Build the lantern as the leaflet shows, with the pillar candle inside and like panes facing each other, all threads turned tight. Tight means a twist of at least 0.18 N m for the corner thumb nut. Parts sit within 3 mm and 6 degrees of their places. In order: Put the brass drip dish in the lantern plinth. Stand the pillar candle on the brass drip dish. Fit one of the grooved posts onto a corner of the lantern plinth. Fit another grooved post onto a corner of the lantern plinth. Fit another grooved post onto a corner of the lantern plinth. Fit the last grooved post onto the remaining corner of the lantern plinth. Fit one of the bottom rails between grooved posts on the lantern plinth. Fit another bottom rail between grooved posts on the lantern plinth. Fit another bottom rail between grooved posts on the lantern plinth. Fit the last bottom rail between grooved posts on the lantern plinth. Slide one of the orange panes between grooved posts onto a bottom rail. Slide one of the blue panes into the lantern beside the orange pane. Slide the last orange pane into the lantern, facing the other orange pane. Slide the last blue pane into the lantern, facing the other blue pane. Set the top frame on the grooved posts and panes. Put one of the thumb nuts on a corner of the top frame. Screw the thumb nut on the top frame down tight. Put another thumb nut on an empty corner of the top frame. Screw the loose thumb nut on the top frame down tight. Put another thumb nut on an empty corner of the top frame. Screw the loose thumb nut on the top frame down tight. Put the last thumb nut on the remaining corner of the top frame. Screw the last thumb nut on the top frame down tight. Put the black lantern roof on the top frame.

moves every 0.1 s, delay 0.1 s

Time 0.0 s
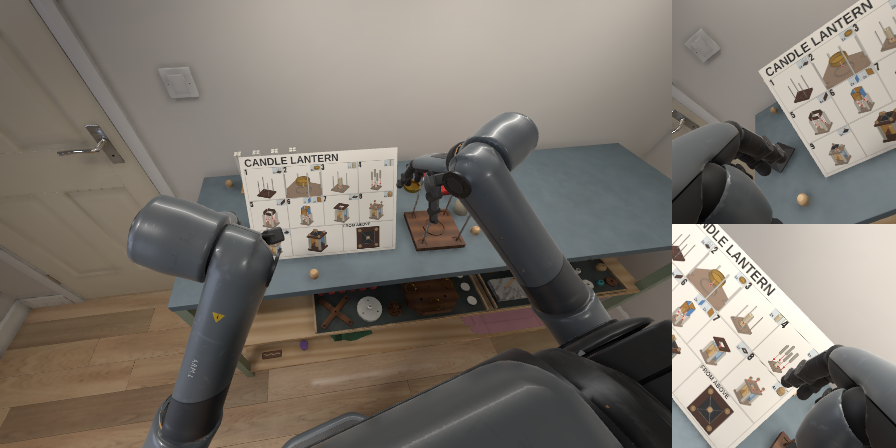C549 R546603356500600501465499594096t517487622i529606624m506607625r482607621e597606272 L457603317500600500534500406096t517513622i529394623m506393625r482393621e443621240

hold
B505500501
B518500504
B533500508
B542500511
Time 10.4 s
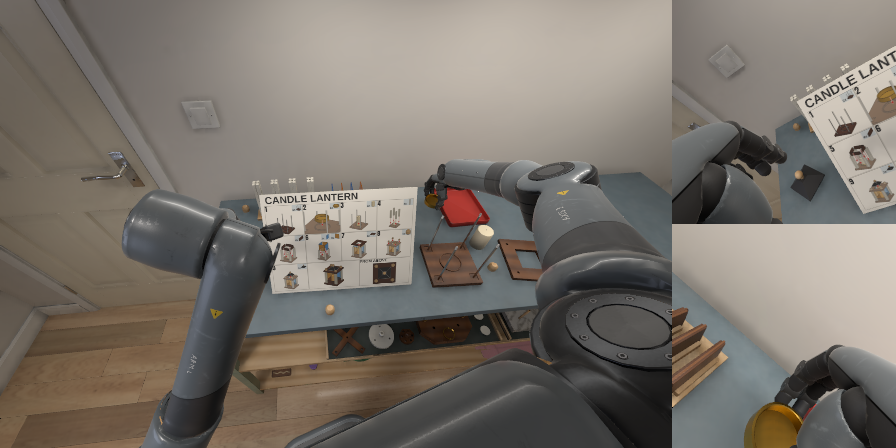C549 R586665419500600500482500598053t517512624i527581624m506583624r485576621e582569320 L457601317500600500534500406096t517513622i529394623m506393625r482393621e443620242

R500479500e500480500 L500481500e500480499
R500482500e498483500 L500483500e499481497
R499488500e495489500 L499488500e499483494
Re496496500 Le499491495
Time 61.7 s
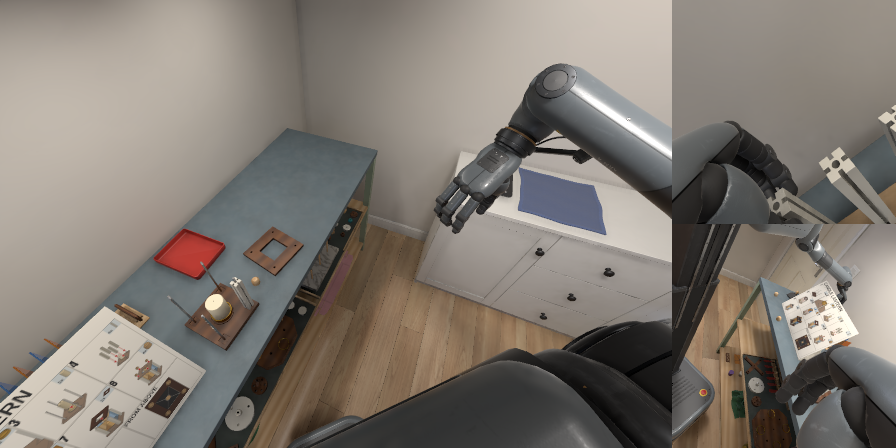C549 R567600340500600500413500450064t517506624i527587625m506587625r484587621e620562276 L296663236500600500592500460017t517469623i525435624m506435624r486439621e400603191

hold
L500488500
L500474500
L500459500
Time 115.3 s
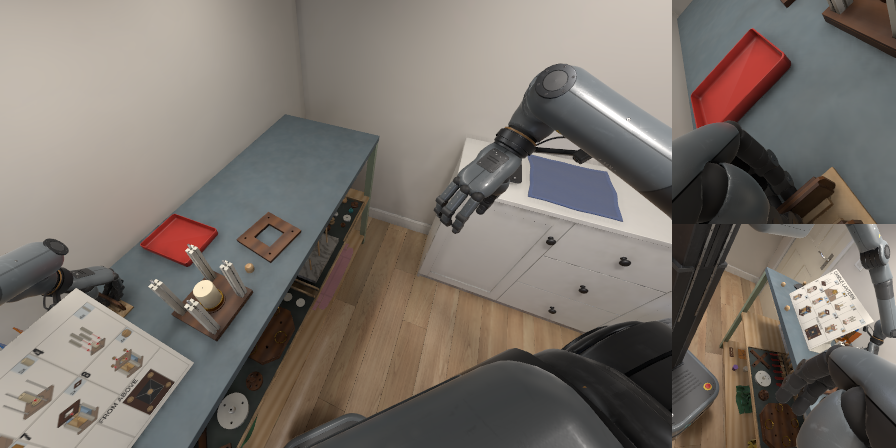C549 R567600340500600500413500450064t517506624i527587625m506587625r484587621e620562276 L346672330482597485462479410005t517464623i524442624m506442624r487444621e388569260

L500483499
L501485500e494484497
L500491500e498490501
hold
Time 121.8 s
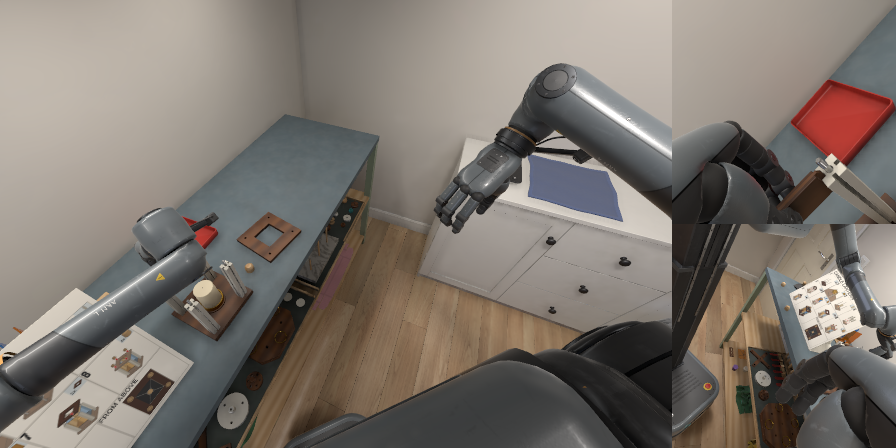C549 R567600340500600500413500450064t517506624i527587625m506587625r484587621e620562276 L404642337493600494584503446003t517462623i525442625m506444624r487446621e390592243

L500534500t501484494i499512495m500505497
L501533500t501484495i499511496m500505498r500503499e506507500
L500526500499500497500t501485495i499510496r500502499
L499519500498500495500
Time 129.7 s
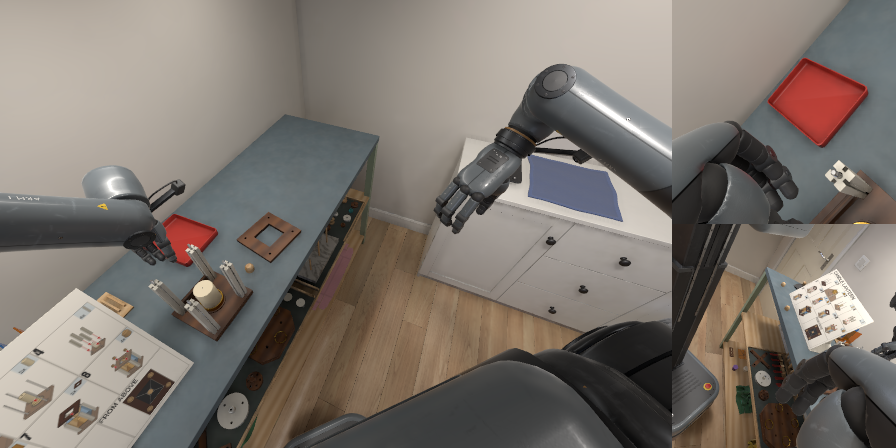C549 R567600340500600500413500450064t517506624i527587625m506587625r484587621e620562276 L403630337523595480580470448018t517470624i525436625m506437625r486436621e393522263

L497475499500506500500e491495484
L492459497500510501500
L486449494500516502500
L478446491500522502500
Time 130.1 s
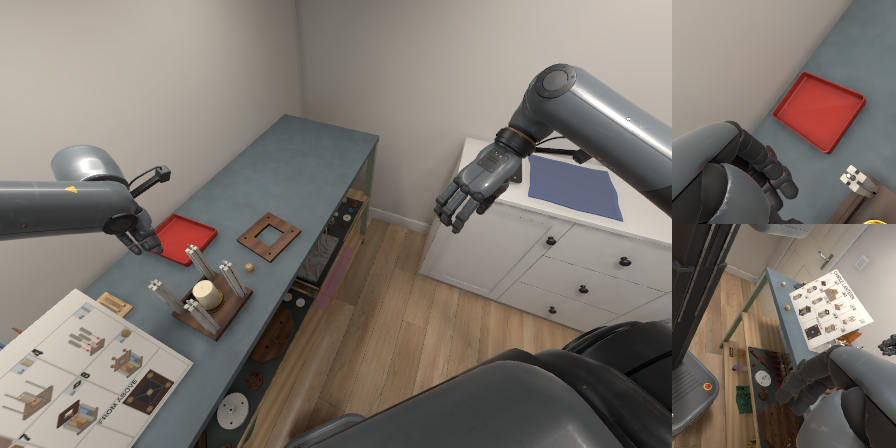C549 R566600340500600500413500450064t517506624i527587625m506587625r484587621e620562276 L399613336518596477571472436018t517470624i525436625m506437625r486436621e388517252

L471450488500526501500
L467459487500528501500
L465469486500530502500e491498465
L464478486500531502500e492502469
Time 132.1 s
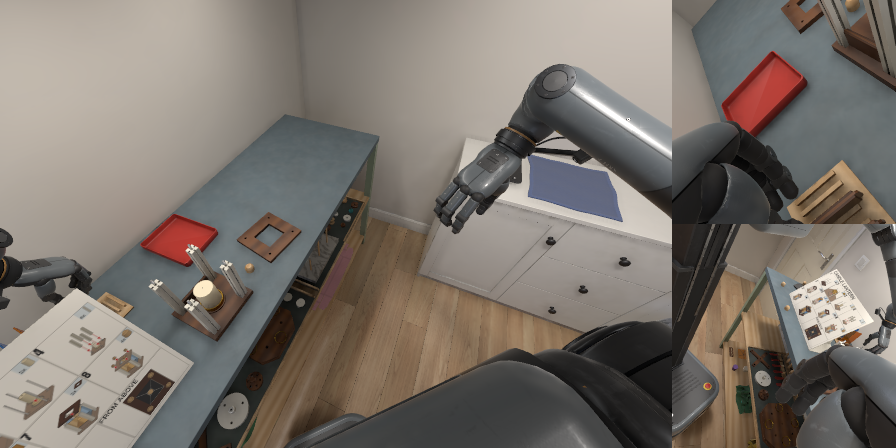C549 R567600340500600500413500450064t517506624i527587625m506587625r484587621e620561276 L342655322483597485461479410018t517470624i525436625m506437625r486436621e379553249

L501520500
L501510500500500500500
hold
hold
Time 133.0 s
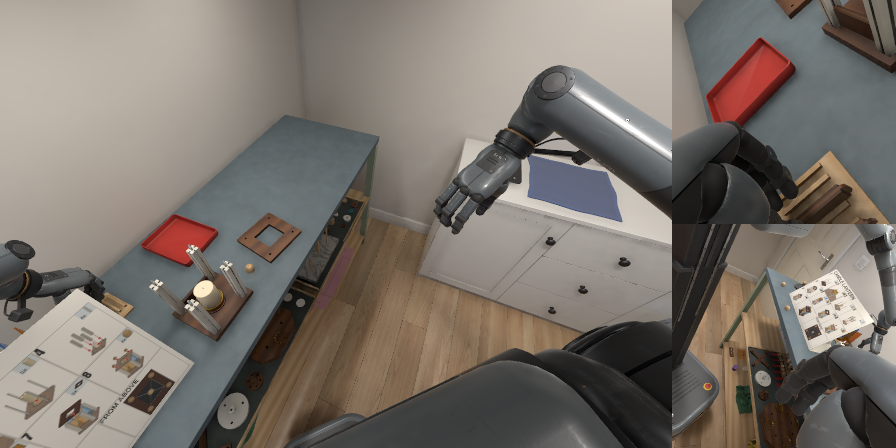C549 R566601340500600500413500450064t517506624i527587625m506587625r484587621e620562276 L342663322482597484461479410018t517470624i525436625m506437625r486436621e381559252

L499520499501499500500
L500518500
L501513500
L500506499
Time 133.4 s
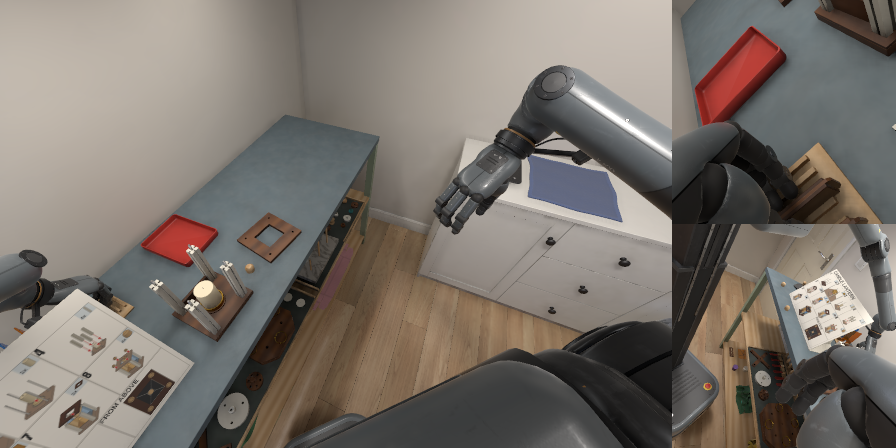C549 R567601340500600500413500450064t517506624i527587625m506587625r484587621e620562276 L342672322483597485462479410018t517470624i525436625m506437625r486436621e384568254

L500501500
hold
hold
Lt500494500i499506500m500506500r500504500
hold
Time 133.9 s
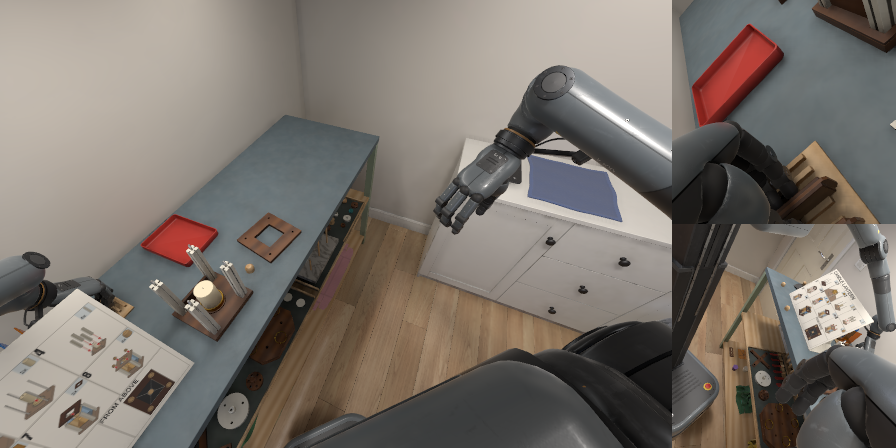C549 R567601340500600500413500450064t517506624i527587625m506587625r484587621e620562276 L342673322482597485462479410016t517470624i525437625m506438625r486437621e384569254

Lt500494500i499506500m500506500r500504500
Lt500494500i499506500m500506500r500504500
Lt500499499i500503499m500502499r500505500
Lt500494498i500503499r501508500
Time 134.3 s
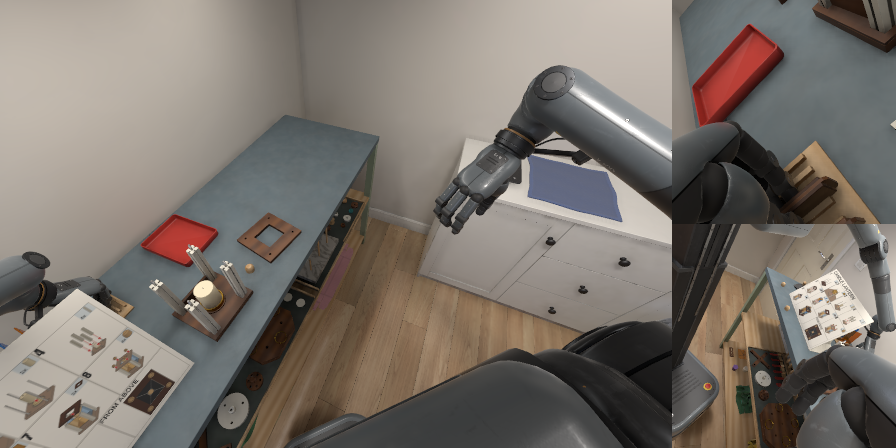C549 R567601340500600500413500450064t517506624i527587625m506587625r484587621e620562276 L342672322482597485462479410007t517466625i524443626m506443626r486442621e384569254

Lt501490497i500504498m500502498
Lt501487496i500505498m500503498r500501500
Lr500502499
Li500506498m500504499r500503499
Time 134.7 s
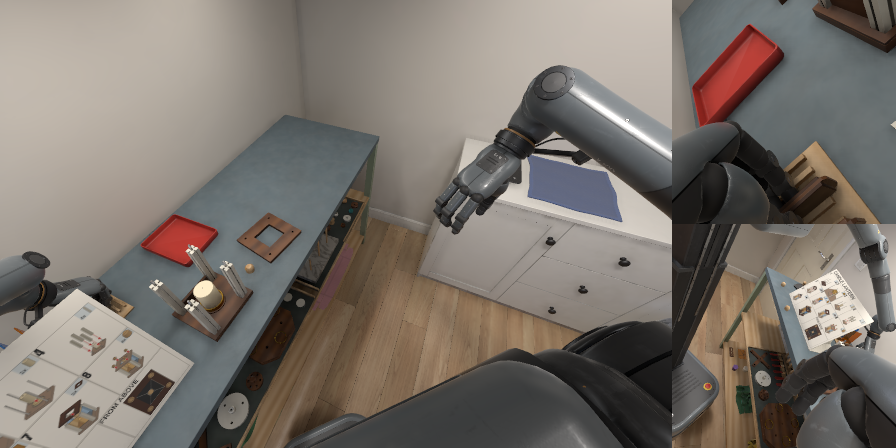C549 R567601340500600500413500450064t517506624i527587625m506587625r484587621e620562276 L342672322482597485462479410006t517465624i524443625m506443625r487445622e384569254

Lr500503499
hold
hold
L500492500
L500484500
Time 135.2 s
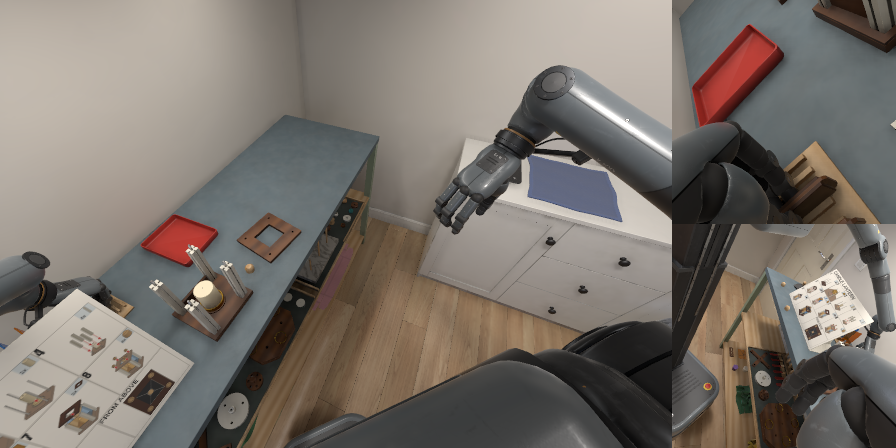C549 R567601340500600500413500450064t517506624i527587625m506587625r484587621e620562276 L342672322482597485462479410005t517465624i524443625m506443625r487445621e383568253

L499481500500500500500e494480497
L500485499e495486498
L500491500e497493498
hold
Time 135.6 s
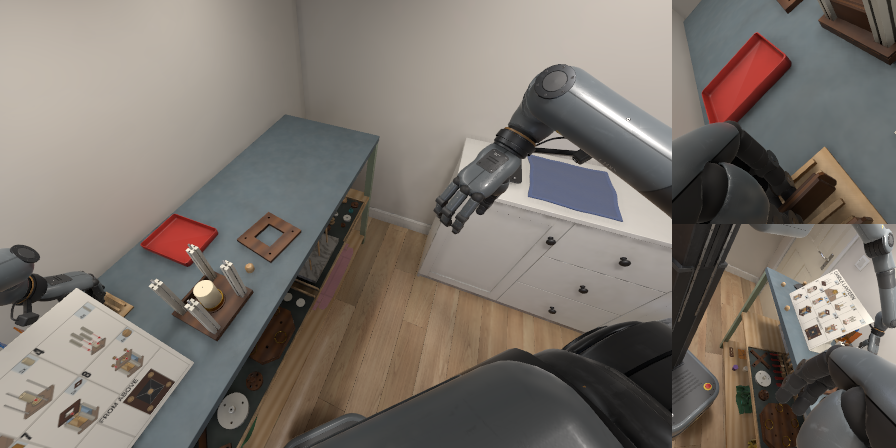C549 R567600340500600500413500450064t517506624i527587625m506587625r484587621e620562276 L342665322482597485462479410005t517464624i524442625m506443625r487445621e381561252

hold
hold
hold
L501499500e498503496
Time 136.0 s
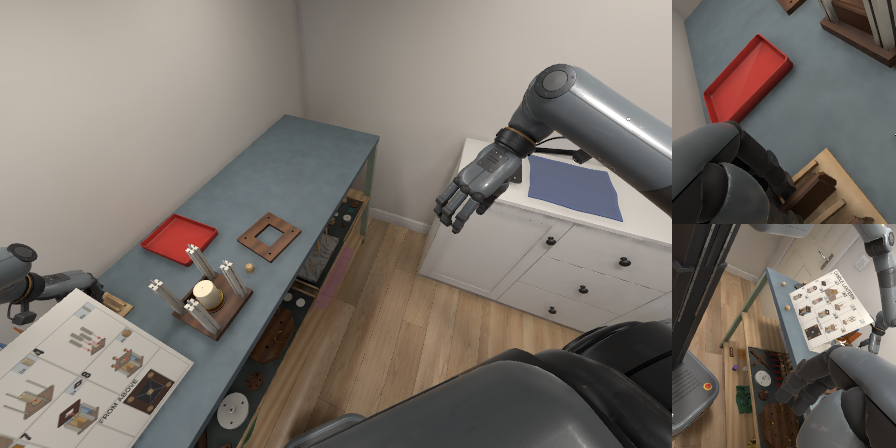C549 R567600340500600500413500450064t517506624i527587625m506587625r484587621e620562276 L342665322483597485462479410005t517464624i524442625m506443625r487445621e381561252

hold
hold
hold
L499488500
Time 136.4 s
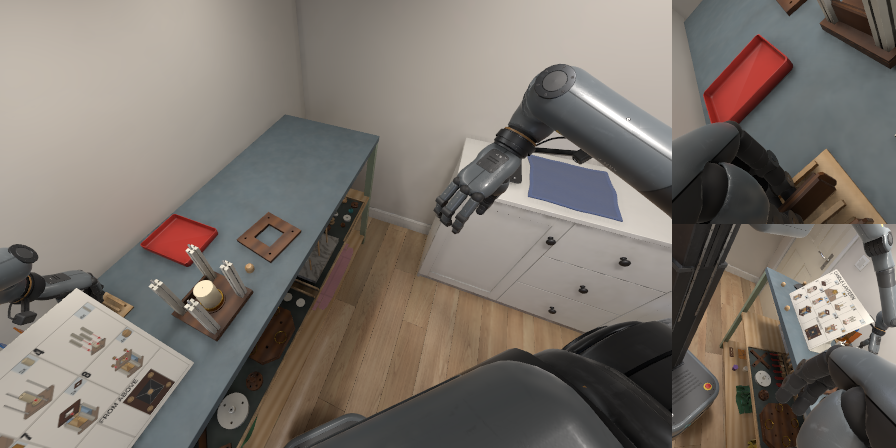C549 R567600340500600500413500450064t517506624i527587625m506587625r484587621e620562276 L342665322483597485462479410005t517464624i524442625m506443625r487445621e381562251

L500474500t502482493i499511495m500505497r500504498
L501458500t504472488i499517493m500509496r500505498
L503446500t504469486i498519492r500506497e492461485
L507440502m500509496r500505498e495458485
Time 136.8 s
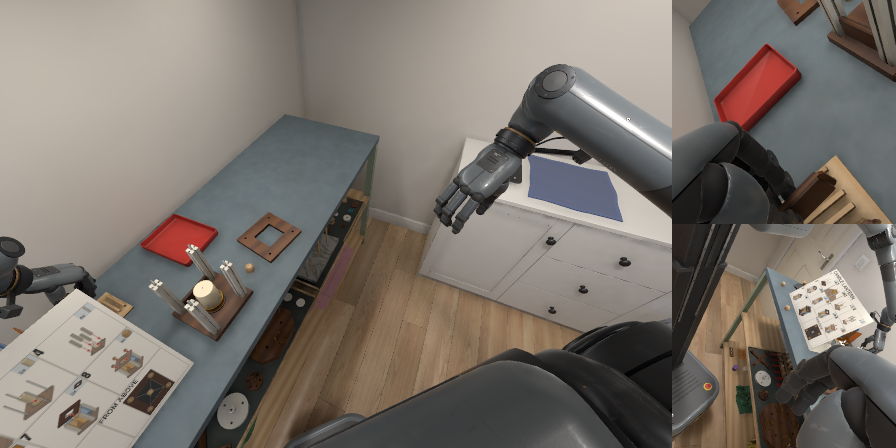C549 R567600340500600500413500450064t517506624i527587625m506587625r484587621e620562276 L342654322483597485462480410004t517463623i524442625m506444625r487446621e378553247

L514441504e498460485
L528451508499500500500e500467486
L542463512e503471490
L553477514
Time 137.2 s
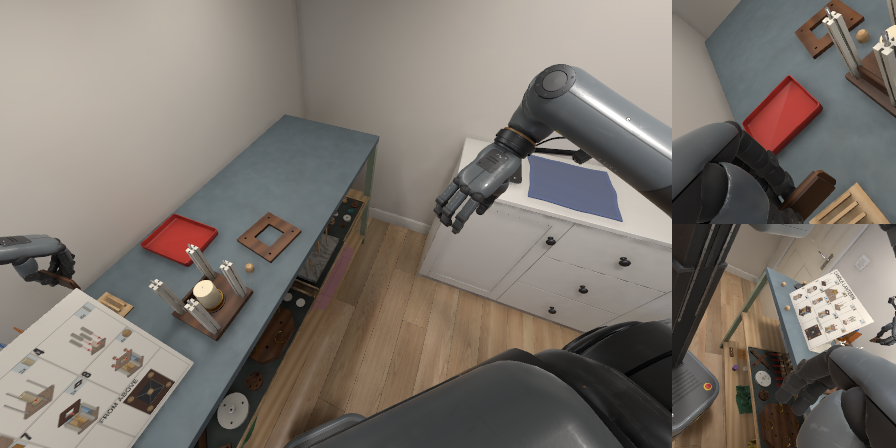C549 R567600340500600500413500450064t517506624i527587625m506587625r484587621e620562276 L352628325483597485462480410003t517463623i524442625m506444625r487446621e377533239

L558488516500500501500
L560495515
L560496514500501499500e508487514
L560498514503503498500e509487514
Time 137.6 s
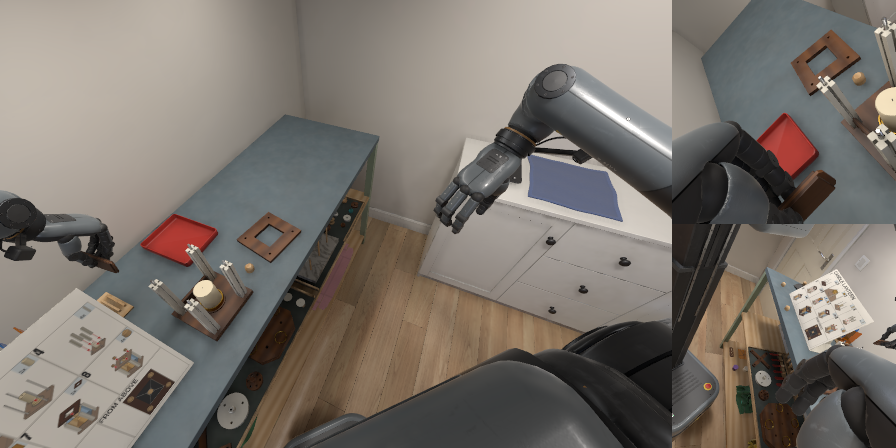C549 R566600340500600500413500450064t517506624i527587625m506587625r484587621e620562276 L377623331482597485462479410003t517463623i524442625m506444625r487446621e380526242

L560499514506504497500e508490513
L560501512507506496500
L558503512508507495500
L551507511508506495500
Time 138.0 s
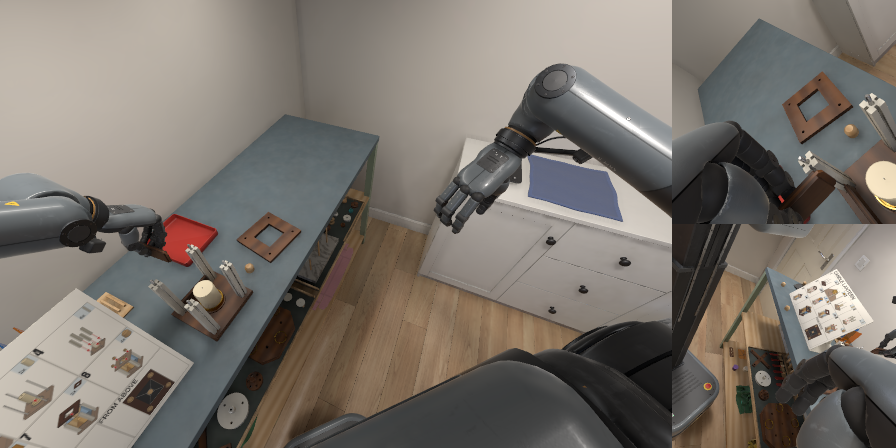C549 R566600340500600500413500450064t517506624i527587625m506587625r484587621e620562276 L404623338486599494454488412003t517463623i524442625m506444625r487446621e383524248

L542511509506505496500
L530511507504503497500
L519509505
L508505502
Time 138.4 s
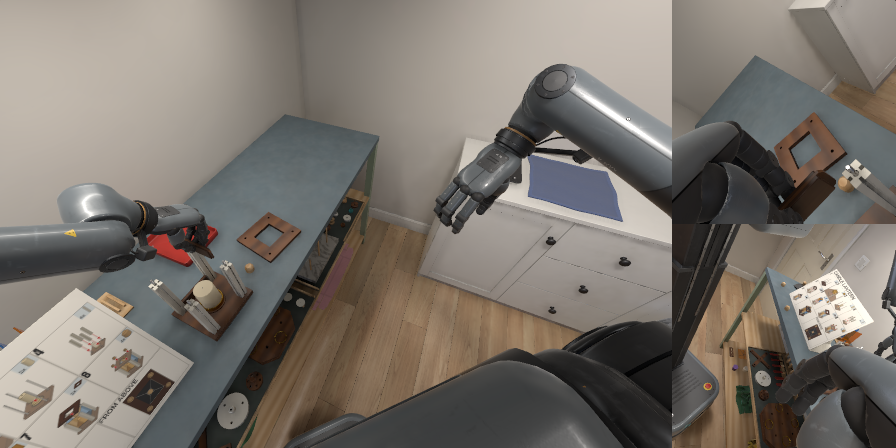C549 R567600340500600500413500450064t517506624i527587625m506587625r484587621e620562276 L421627342490599502448497414003t517463623i524442625m506444625r487446621e383530252

L502501500
L500499500
hold
L499501500
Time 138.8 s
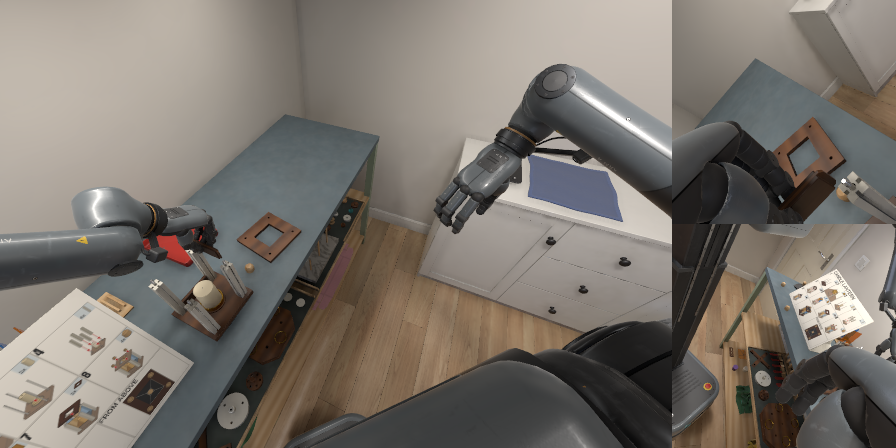C549 R567600340500600500413500450064t517506624i527587625m506587625r484587621e620562276 L422628342490600503448497414003t517463623i524442625m506444625r487446621e383531253

L498507500499501500500
L498512500
L499513500499501500500
L500511500
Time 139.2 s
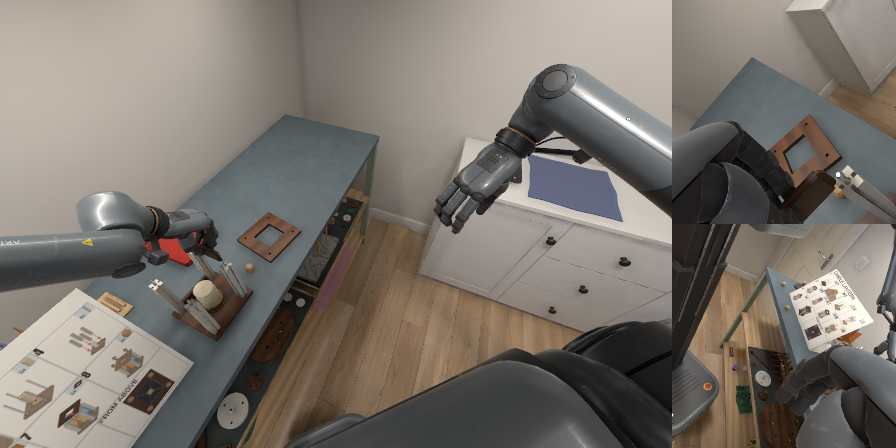C549 R567600340500600500413500450064t517506624i527587625m506587625r484587621e620562276 L422631342490600502447496415003t517463623i524442625m506444625r487446621e383532254

L500507500
L500505500
hold
hold
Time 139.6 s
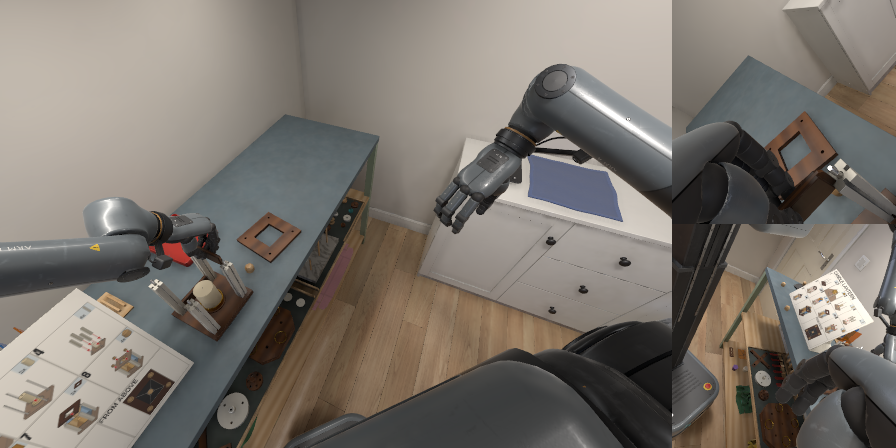C549 R567600340500600500413500450064t517506624i527587625m506587625r484587621e620562276 L422634342490600501447496415003t517463623i524442625m506444625r487446621e384534255

hold
L500508500t503475489i499517493m500507496
L500517500t503478491i499515494m500506497
L500526500t502480492i499513494r500504498
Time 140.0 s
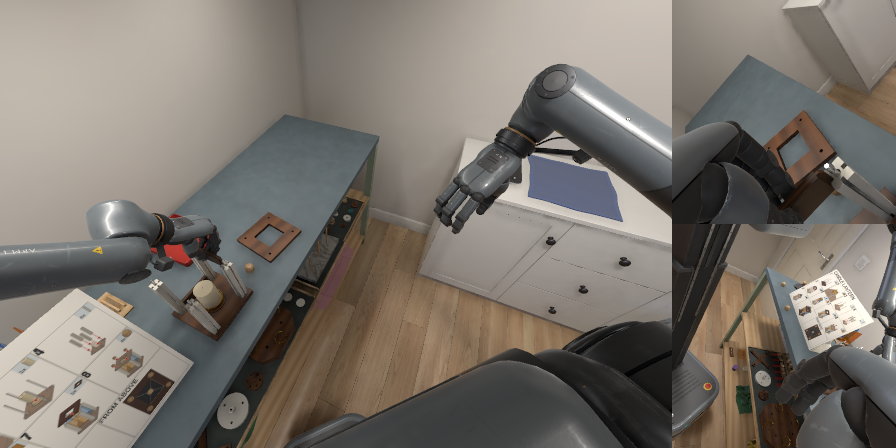C549 R566600340500600500413500450064t517506624i527587625m506587625r484587621e620562276 L422637342490600501447496415003t517463623i524442625m506444625r487446621e383535256

L500531500t502482493i499513495m500505498
L500533500t502483494
L500532500t502484494i499512496r500503499
L501527500498500501500m500504498
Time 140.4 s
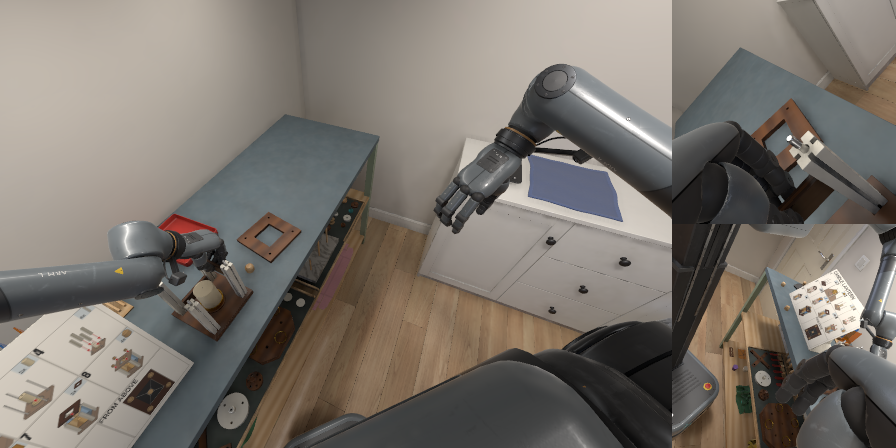C549 R567600340500600500413500450064t517506624i527587625m506587625r484587621e620562276 L422652342490600501447495415004t518463623i524442625m506444625r487447621e383549258

L501521501496500502500i499511496
L502515501494500502500t501485495e514494521
L502510501493500503500
L502508501493500504500
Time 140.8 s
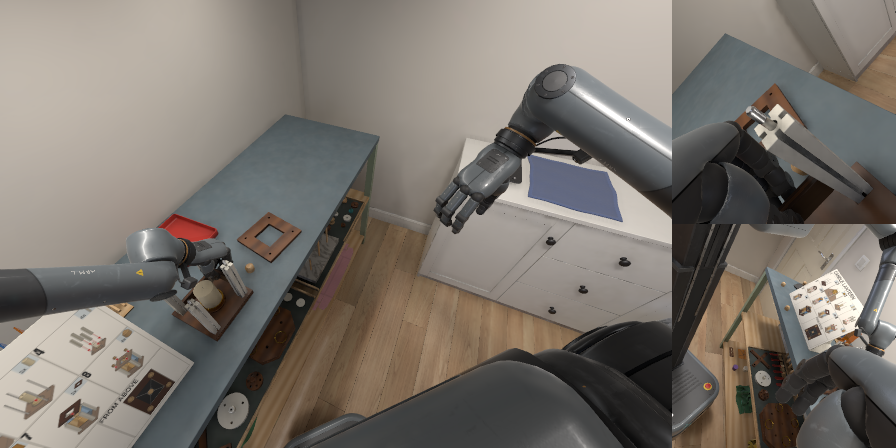C549 R567600340500600500413500450064t517506624i527587625m506587625r484587621e620562276 L422659342488599494447488416004t517464624i524443625m506444625r487447621e387550263

L501508501492500504500e519490521
L501509501492500504500e519496520
L501511500493500503500e515502515
L501513500494500502500
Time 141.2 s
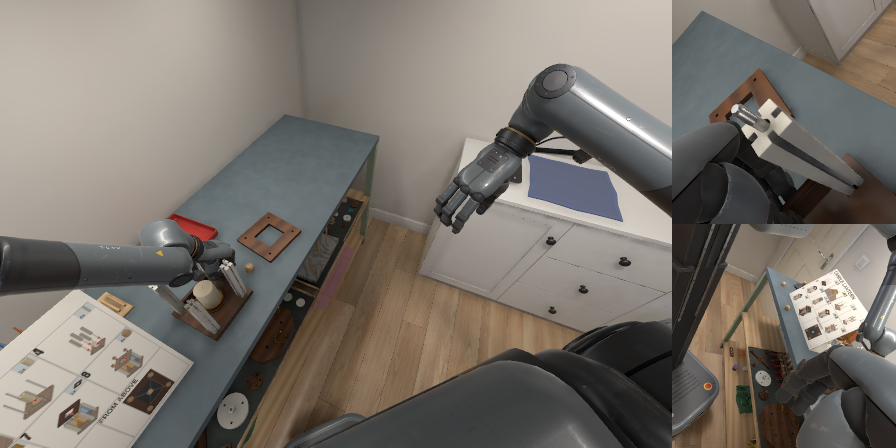C549 R567600340500600500413500450064t517506624i527587625m506587625r484587621e620561276 L422663343482597482448475418005t517465624i524443625m506444624r487448620e396547274

L502515499495501502500
L502515499
L501513499499500501500i499509496m500502499r500501500
L501508498
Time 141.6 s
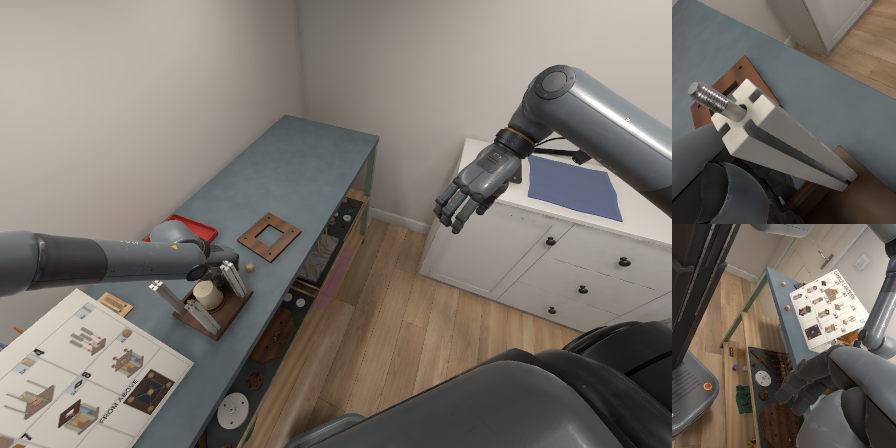C549 R567600340500600500413500450064t517506624i527587625m506587625r484587621e620562276 L422669343480596478448471419005t517465624i524443625m506445624r487449620e399551276

hold
hold
L501502499
L500500500500500500500
hold
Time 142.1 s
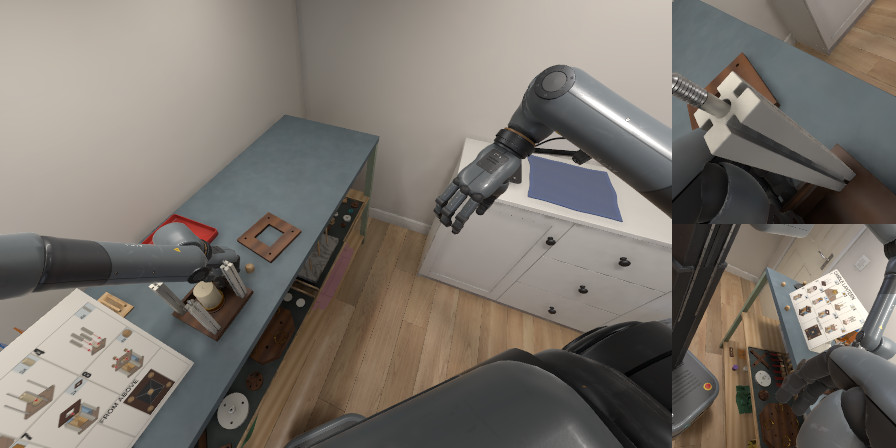C549 R567600340500600500413500450064t517506624i527587625m506587625r484587621e620562276 L422670343480595478449471419005t517465624i524443624m506445624r487448620e400552277

hold
hold
L500500500
hold
Li499509497m500501500
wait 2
Lt501492498i500504499m500501500
Lt500501500i500500499m500500499r500500499
Li500499500m500499500r500499500
Lt500501500i500498500m500498500r500498500
Lt500501500i500498500m500497500r500497500
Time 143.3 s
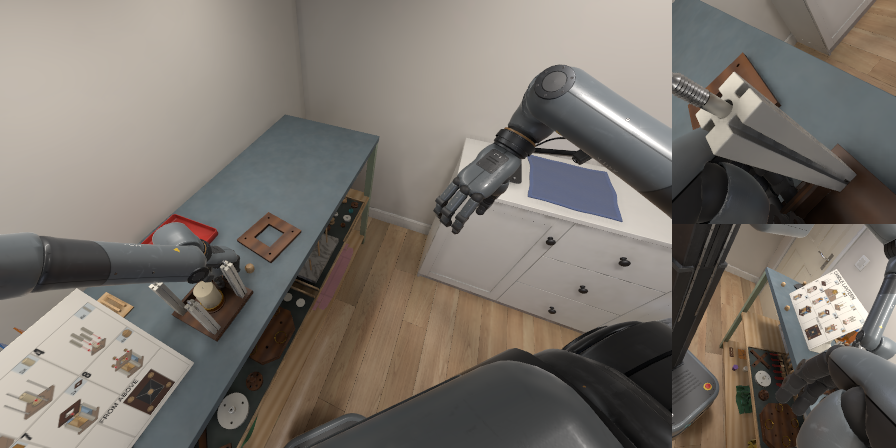C549 R567600340500600500413500450064t517506624i527587625m506587625r484587621e620562276 L422670343480595478449471419009t517467624i525441624m506444624r487447620e400552277

Lt500503500i500496500m500496500r500496500
Lt500505499i500495500m500494500r499490501
Lt500503499i500497500r499491501
Lt500501499
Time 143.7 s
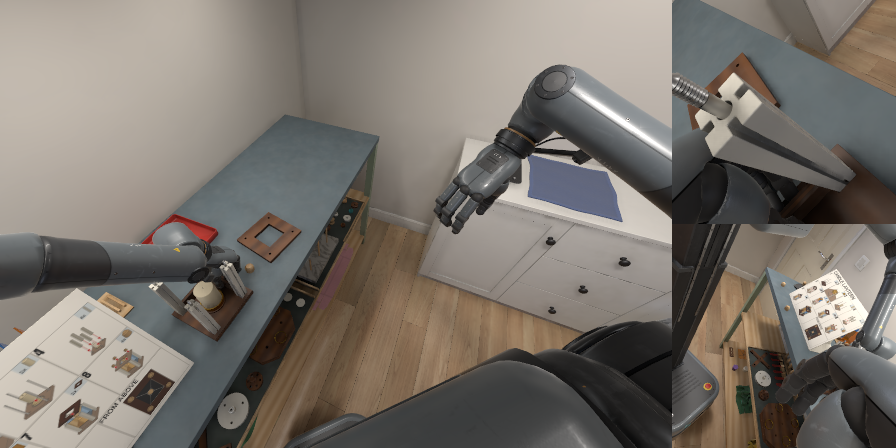C549 R567600340500600500413500450064t517506624i527587625m506587625r484587621e620562276 L422670343480595478449471419016t517471624i525437624m506439624r486441621e400552277

hold
hold
hold
L500493499
L500483499499500500500
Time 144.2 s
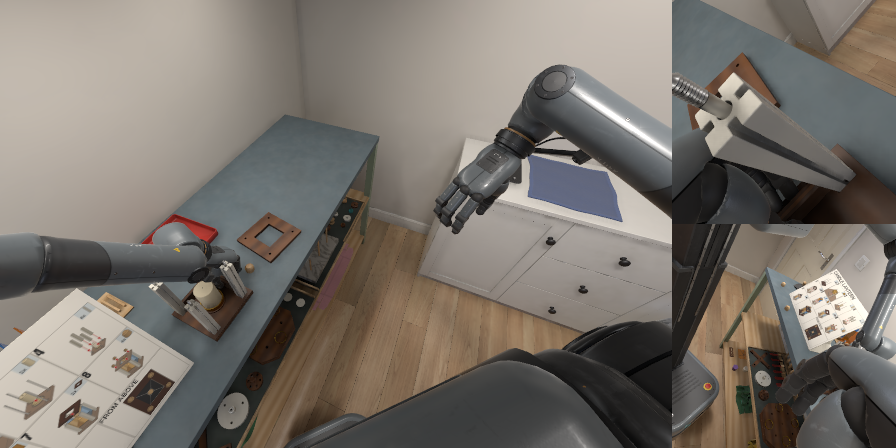C549 R567600340500600500413500450064t517506624i527587625m506587625r484587621e620562276 L422670343480595478449471419017t517471623i525437624m506437624r486436621e400552277

L500471499
L500462500
L500457500e493471491
L500456499e495470491
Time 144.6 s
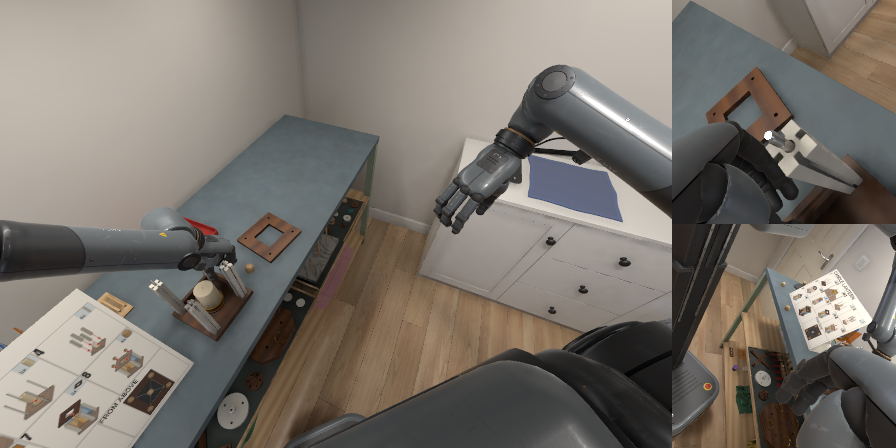C549 R567600340500600500413500450064t517506624i527587625m506587625r484587621e620562276 L422654343480595478449470419017t517471623i525437624m506437624r486436621e396540273

L500457500e494473488
L500457500e494476487
L497457500e495476486
L492458499
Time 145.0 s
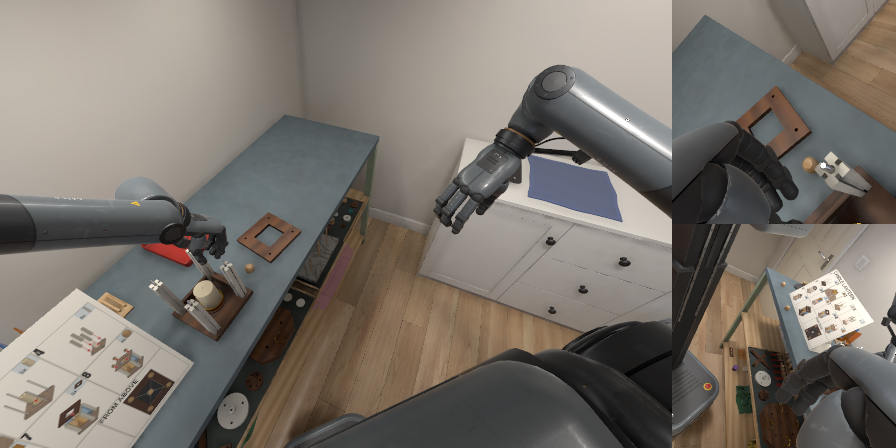C549 R567600340500600500413500450064t517506624i527587625m506587625r484587621e620562276 L422634343480595478449471419017t517471623i525437624m506437624r486436621e393529267

L477464497
L456474494
L443486491
L438495489e485505478
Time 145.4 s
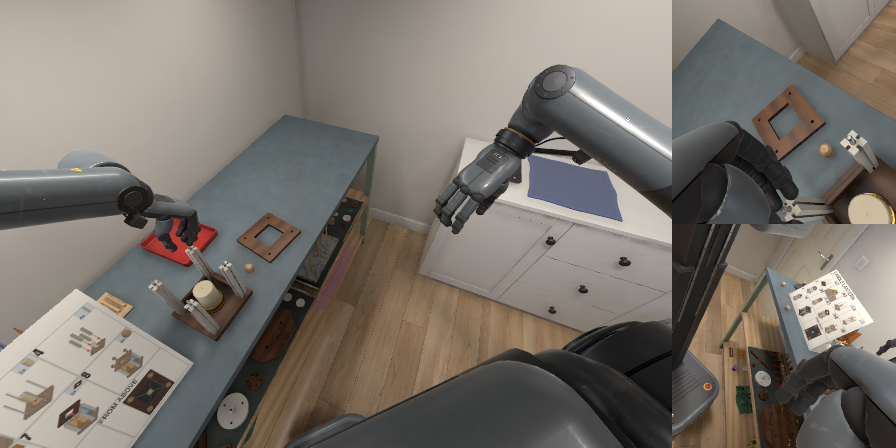C549 R566600340500600500413500450064t517506624i527587625m506587625r484587621e619562276 L405622340480595478449471419017t517471623i525437624m506437624r486436621e386526256

L437501488e488507482
L439503488e489511484
L441506486500499501500e490512485
L441509484501497501500e491512487
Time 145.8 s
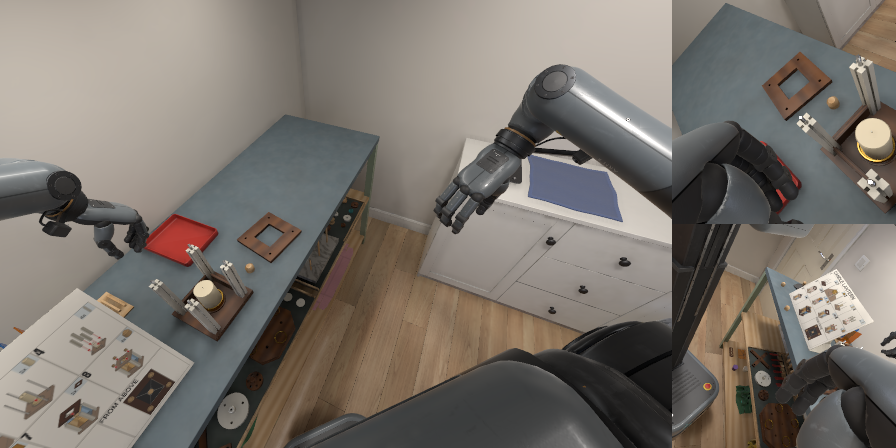C549 R567600340500600500413500450064t517506624i527587625m506587625r484587621e620562276 L381623335480595478449471419017t517471623i525437624m506437624r486436621e383529250

L441512481501495501500e492512488
L442514478501494502500e493512488
L446518476502493502500e494512488
L450523473502493502500
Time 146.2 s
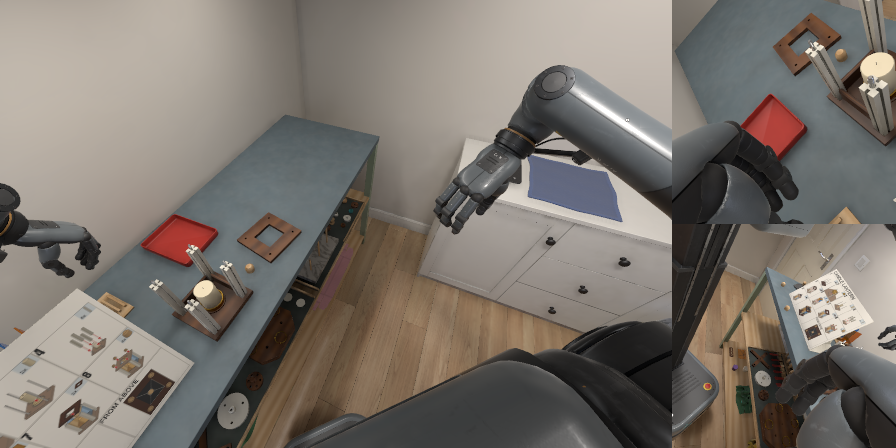C549 R567600340500600500413500450064t517506624i527587625m506587625r484587621e620562276 L356629326480595478456471415017t517471623i525437624m506437624r486436621e379535245

L461533474501494502500
L473545477
L485551484500499500500
L494548492e503528511
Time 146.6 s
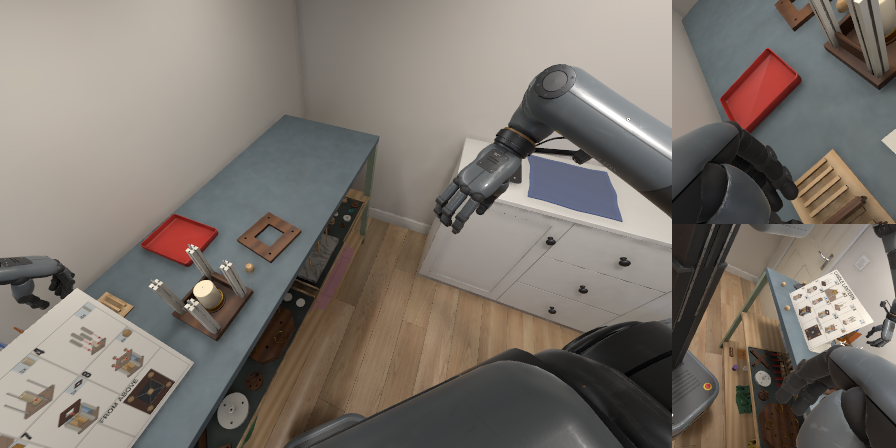C549 R567600340500600500413500450064t517506624i527587625m506587625r484587621e620562276 L340645316480595478463471412017t517471623i525437624m506437624r486436621e377544242

L498538496e504523510
L500526498e504516507
L501515499
hold
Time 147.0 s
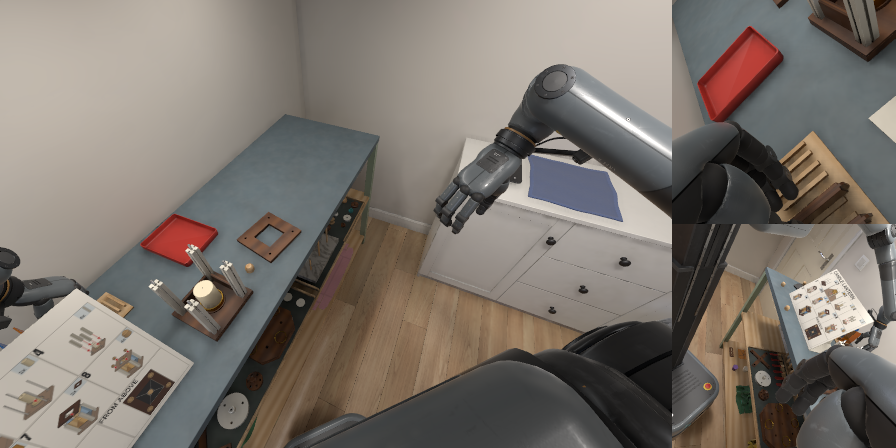C549 R567600340500600500413500450064t517506624i527587625m506587625r484587621e620562276 L339660314480595478463471412017t517471623i525437624m506437624r486436621e378555246

hold
hold
hold
hold
Le502496507
